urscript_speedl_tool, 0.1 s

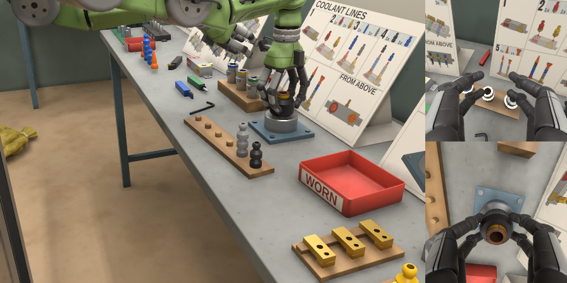R 164 381 1002, 0 100 0, 82 0 57, 42, tips 19 -28 147, 18 30 147, -18 29 147, -18 -28 146. L 84 296 1203, 66 57 49, 60 0 -80, 42, tips 18 29 146, 18 -29 147, -18 -29 147, -18 29 147. Base. Camera 456, 0 43 90, 100 0 0

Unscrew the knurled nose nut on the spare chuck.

speedl(in_tool([0.000, 0.000, 0.000, 0.01, 0.01, -0.07]), a=5) # right
rq_move(205) # right
set_thumb([0.001, 0.019, -0.009]) # right
set_index([0.000, -0.034, -0.027]) # right
set_middle([0.000, -0.024, -0.027]) # right
set_ring([0.000, 0.023, -0.018]) # right
speedl(in_tool([0.000, 0.002, 0.005, 0.00, 0.00, 0.00]), a=5) # left
rq_move(170) # left
set_thumb([0.000, 0.000, 0.000]) # left
set_index([0.000, 0.000, 0.000]) # left
set_middle([0.000, 0.000, 0.000]) # left
set_ring([0.000, 0.000, 0.000]) # left
set_base([0.000, 0.000, 0.00])
